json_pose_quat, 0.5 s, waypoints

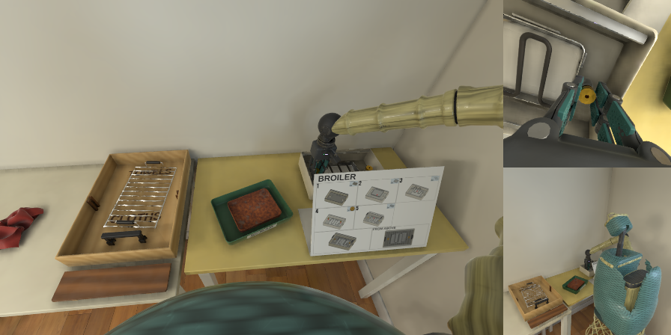R 736 -325 80, 0 0 -100, -7 100 0, 24. Base. Head -4 47. Camera 129 -6 767, 68 -5 -73, -7 -100 0
{"arm": {"position": [0.736, -0.325, 0.080], "rotation": [0.000, 0.033, -0.999, 0.000], "gripper": 0.024}, "base": [0.000, 0.000, 0.000], "head": [-0.068, 0.821]}

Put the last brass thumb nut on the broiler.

{"arm": {"position": [0.735, -0.325, 0.076], "rotation": [0.004, -0.454, -0.891, 0.001], "gripper": 0.020}, "head": [-0.068, 0.823]}
